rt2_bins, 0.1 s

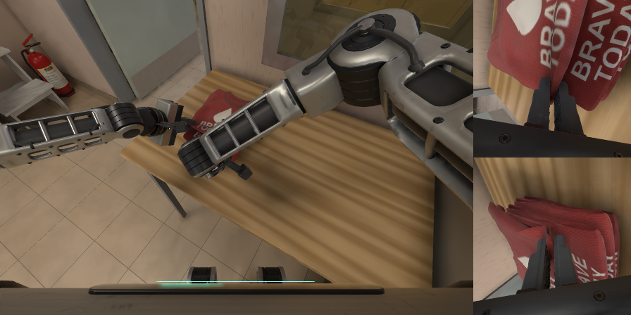R 458 14 826, 69 -27 -67, -59 33 -74, 7. L 529 140 827, 59 -45 -67, -59 33 -74, 7. Base. Head 0 56. Camera 111 0 1265, 56 0 -83, 0 -100 0

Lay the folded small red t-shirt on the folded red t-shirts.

0 128 128 125 128 128 128 241 128 128 125 128 128 128 239 128 128 128 128 128
